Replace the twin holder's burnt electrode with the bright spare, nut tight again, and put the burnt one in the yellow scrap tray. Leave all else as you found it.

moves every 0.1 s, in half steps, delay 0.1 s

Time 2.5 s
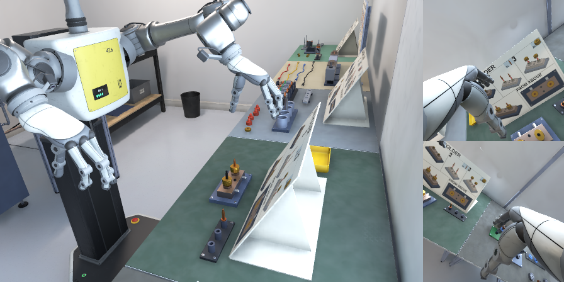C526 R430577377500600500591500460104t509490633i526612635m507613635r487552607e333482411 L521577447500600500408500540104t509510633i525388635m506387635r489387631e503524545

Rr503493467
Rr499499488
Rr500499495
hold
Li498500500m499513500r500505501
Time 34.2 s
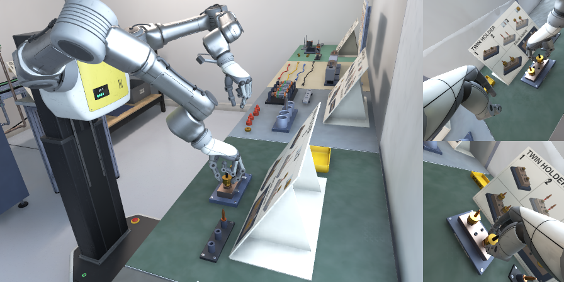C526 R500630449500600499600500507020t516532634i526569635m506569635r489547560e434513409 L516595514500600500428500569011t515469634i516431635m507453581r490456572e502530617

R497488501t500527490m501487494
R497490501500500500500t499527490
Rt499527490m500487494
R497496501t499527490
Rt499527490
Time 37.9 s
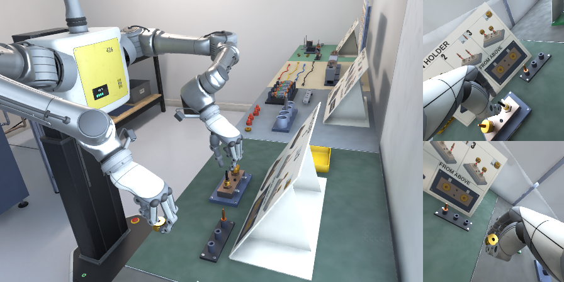C526 R461612381500600500588500452020t516532634i526569635m506569635r489547560e367513381 L501619449500600500422500563011t515469634i516431635m507453581r490456572e506550547

R498498504t497527490
Rt497527490
Rt497527490 L498508504
Rt496527490 L498518504
Rt496527490 L498526504
Rt496527490 L498528504
Rt496527490 L499526502
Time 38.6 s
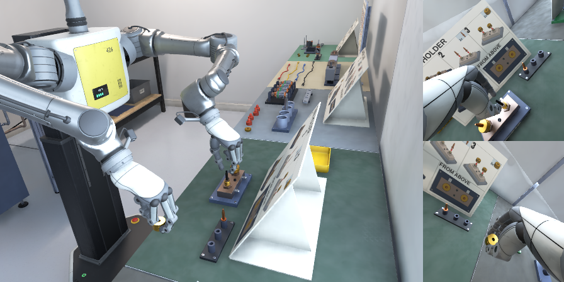C526 R461612381500600500588500452020t516532634i526569635m506569635r489547560e367513381 L501624449500600500422500563011t515469634i516431635m507453581r490456572e505553547

Rt496527490 L501520503
Rt496527490 L498512504
Rt496527490 L498504504
Rt496527489
Rt496527489 Lt500499500
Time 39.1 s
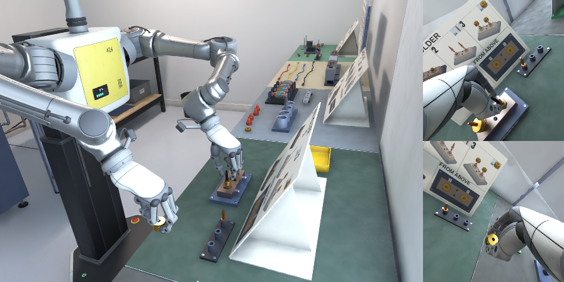C526 R461612381500600500588500452020t516532634i526569635m506569635r489547560e367513381 L501628449500600500422500563011t515469634i516431635m507453581r490456572e505555547

Rt496527490 Lt500496500i500503500
Rt496527490 Lt501496500
Rt496527490 Lt501496500i501504500
Rt496527490 Lt501496500i501504500
Rt495527490 Li500504500
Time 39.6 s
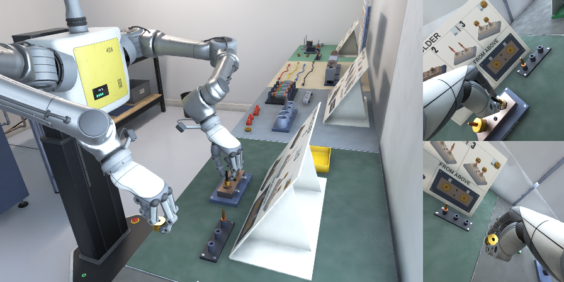C526 R461612381500600500588500452020t516532633i526569635m506569635r489547560e367513381 L501628449500600500422500563005t516464634i517434635m507453580r490456572e505555547

Rt495527490 Lt501497500i500504500
Rt495527490 Lt500497500i500504500
Rt495527490 Lt500497500i500504500
Rt495527490 Lt500499500i500504500
Rt495527490 Lt500498499i500503499m500500499r500500499
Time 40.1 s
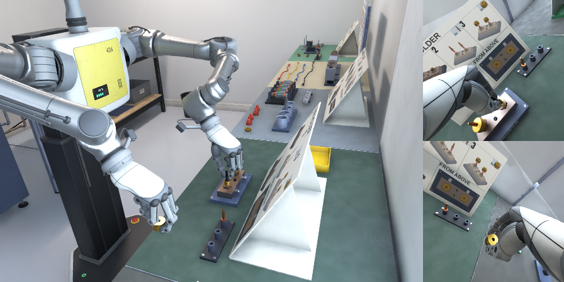C526 R461612381500600500588500452020t516532633i526569635m506569635r489547560e367513381 L501628449500600500422500563000t517461634i517439636m507453580r490456572e505555547

Rt495527490 Lt500493498i501506498m500500497r500500497
Rt495527490 Lt501493498m500500496
Rt495527490 L498490504t501492498i501506498r500500497
Rt495527490 L498478504t500493498i501507498m500500497r500500497
Rt495527490 L499470502t500493498m500500497r500500497
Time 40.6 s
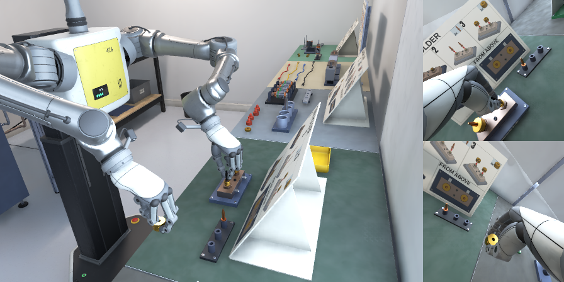C526 R461612381500600500588500452020t516532633i526569635m506569635r489547560e367513381 L501627449500600500422500563000t517460634i517440635m507453577r490456568e505553547

Rt495527490 L499468502t500493498m500500497r500500497
Rt495527490 L499470502t500493498m500500497r500500497
Rt494526490 L499472502
Rt494526490 L499482502t500493498m500500497r499499498
Rt494527490 L498492504
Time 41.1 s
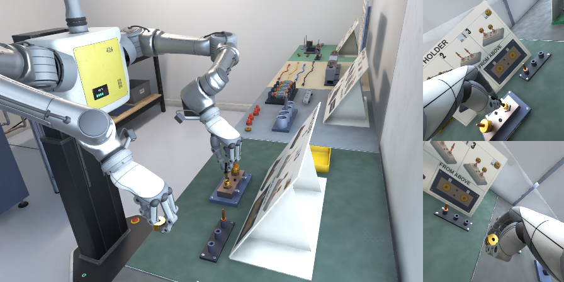C526 R461612381500600500588500452020t516532633i526569635m506569635r489547560e367513381 L501619449500600500422500563000t517460634i517440636m507452572r490456564e506549547

Rt494527490
Rt494527490 Lt500493498m500499498r500499499
Rt494527490
Rt494527490 L501486507
Rt494527490 L505472516
Rt494527490 L513460536497496501500
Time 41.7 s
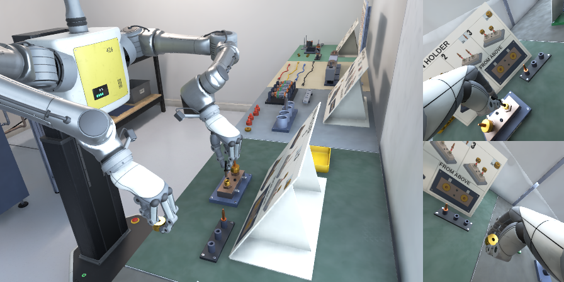C526 R461612381500600500588500452020t516532633i526569635m506569635r489547560e367513381 L502617449500600500422500563000t517460634i517440636m507451569r489454562e506548549

Rt494527490 L522454558496494503500
Rt494527490 L534466587493490505500
Rt494527490 L545486613488484510500
Rt494527490 L551500632486480511500
Rt494527490 L556504637486478511500
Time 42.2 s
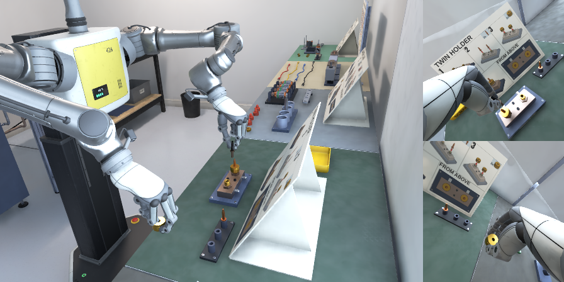C526 R461612381500600500588500452020t516532633i526569635m506569635r489547560e367513381 L510610470496600492416501555000t517460634i517440636m507451569r489454562e511544577

Rt493527490 L559506634486476511500
Rt493527490 L566506630483476511500
Rt493527490 L582508616481474511500
Rt493527490 L602510595479474510500
Rt493527490 L619512552480474508500
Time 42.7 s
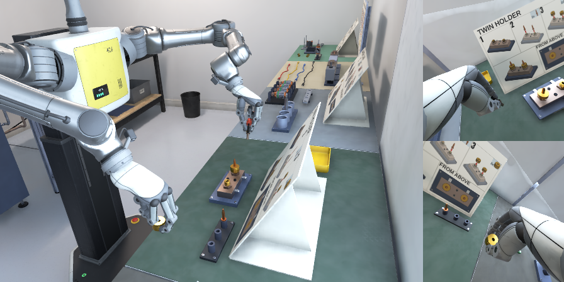C526 R461612382500600500588500452020t516532633i526569635m506569635r489547560e367513381 L529612502491596475406500535000t517460634i517440636m507451569r489454562e505546612

Rt493526490 L630512509482476504500
Rt493526490 L629512467483480502500
Rt493527490 L624510442486484502500
Rt493527490 L615512433487484500500
Rt493527490 L605514435487486498500
